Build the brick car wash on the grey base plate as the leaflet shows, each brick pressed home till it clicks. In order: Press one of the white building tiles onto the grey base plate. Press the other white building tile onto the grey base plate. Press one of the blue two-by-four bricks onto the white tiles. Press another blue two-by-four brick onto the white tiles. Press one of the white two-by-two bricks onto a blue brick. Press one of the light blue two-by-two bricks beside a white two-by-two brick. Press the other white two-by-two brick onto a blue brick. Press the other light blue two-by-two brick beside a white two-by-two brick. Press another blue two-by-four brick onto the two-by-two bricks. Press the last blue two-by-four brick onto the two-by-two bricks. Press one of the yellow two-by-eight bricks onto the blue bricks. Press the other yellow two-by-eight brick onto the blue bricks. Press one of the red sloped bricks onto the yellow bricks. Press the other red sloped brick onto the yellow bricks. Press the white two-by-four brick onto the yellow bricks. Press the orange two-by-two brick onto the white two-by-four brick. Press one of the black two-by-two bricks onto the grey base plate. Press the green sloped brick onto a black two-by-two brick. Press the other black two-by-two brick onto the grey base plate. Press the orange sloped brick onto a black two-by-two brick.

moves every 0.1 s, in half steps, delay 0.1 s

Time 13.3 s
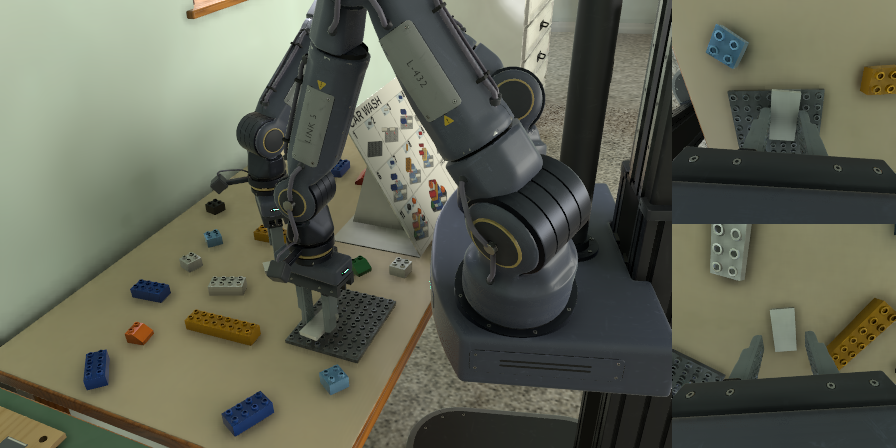C530 R463655493500600500475500597049e507541527 L487656436500600500413500549031e509523427

L507514503
L502508500
L500502500500500500500
hold
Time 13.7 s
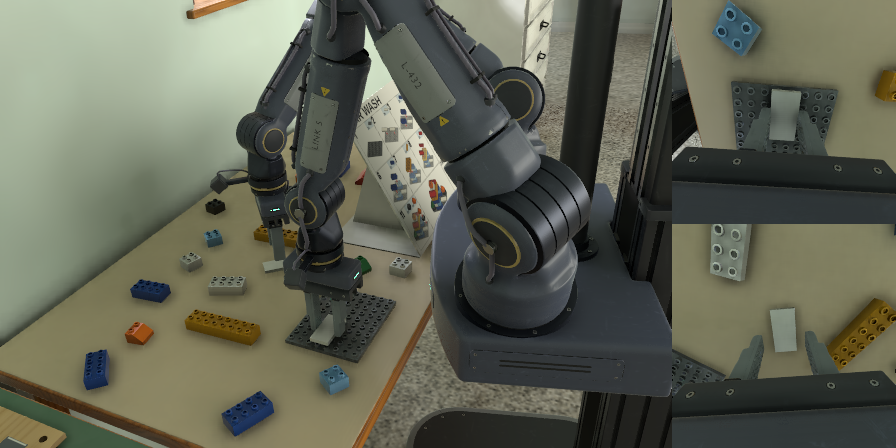C530 R463655493500600500475500597049e507541527 L488659437500600500411500545031e507524428

hold
L504502499
L504506499
L502510498
L500512498
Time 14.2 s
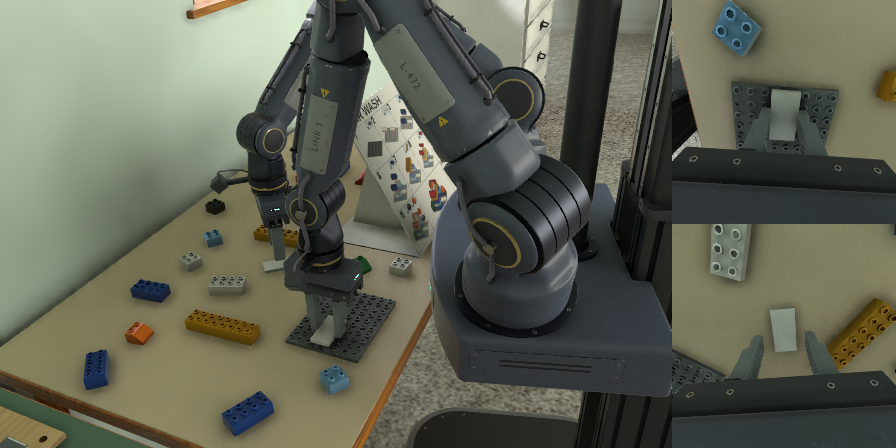C530 R463655493500600500475500597049e507541527 L488659437500600500411500545031e507525429

L505508497
L507502497500500502500
L504500501
L501500504
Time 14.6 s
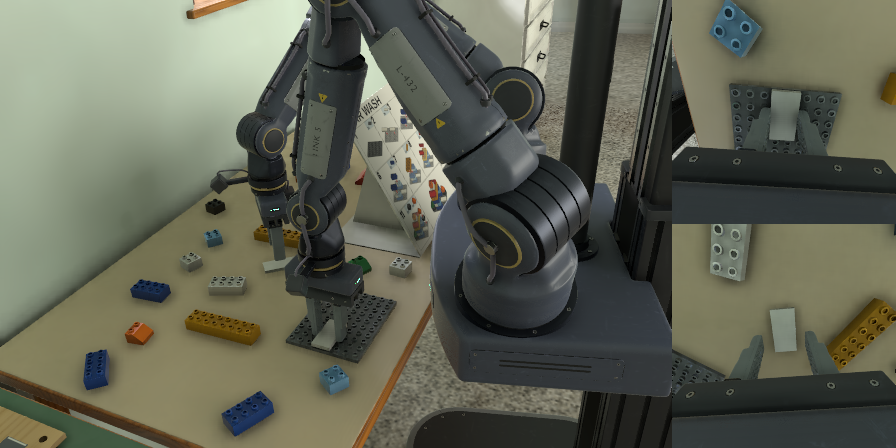C530 R463655493500600500475500597049e507541527 L489661436499600500411499545031e506526429

L500500502
L499502496
L499504494
L500508498
